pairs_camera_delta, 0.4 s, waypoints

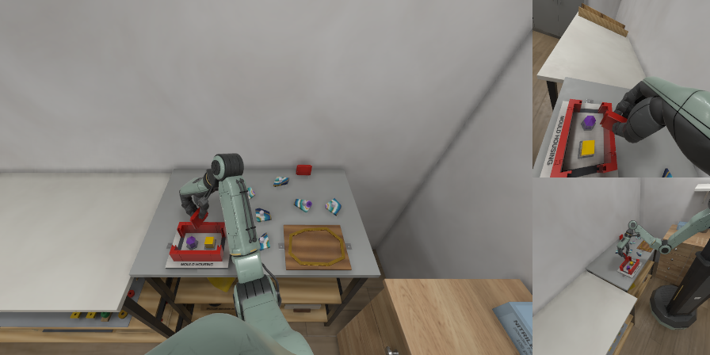R -236 122 777, -6 79 61, -88 -33 33, 9, tips 19 41 148, 30 68 150, 8 69 150, -13 52 67. Base. Head 56 45. Camera 778, 0 -71 -71

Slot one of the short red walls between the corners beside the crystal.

position x=-79 y=+43 z=-26 rotation rx=+0.6 ry=-19.1 rz=-19.1 grip=-9 thumb thumb_x=+2 thumb_y=+17 thumb_z=-5 index index_x=-1 index_y=-9 index_z=-3 middle middle_x=-1 middle_y=-8 middle_z=-3 ring ring_x=+0 ring_y=+0 ring_z=+0 | base forward=+0 left=+0 turn_left=+0.0
